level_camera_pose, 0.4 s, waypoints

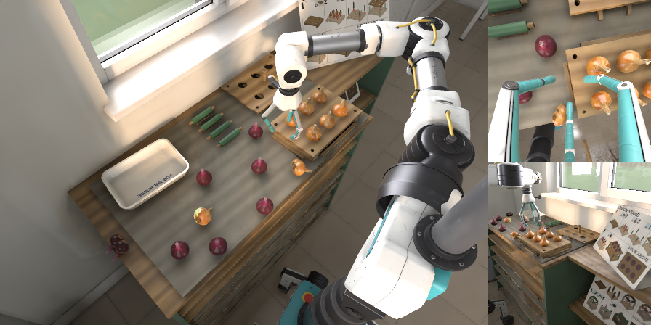R 127 866 721, 4 99 10, 100 -5 8, 67, tips 0 -40 200, 35 20 199, -35 20 199. Base. Camera 969, -1 83 56, 100 1 0
R532716430504599510600495508067t500500500i500500500m500500500 B500500500

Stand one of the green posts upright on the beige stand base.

R509716429517595528593493464068i501500500m499500500
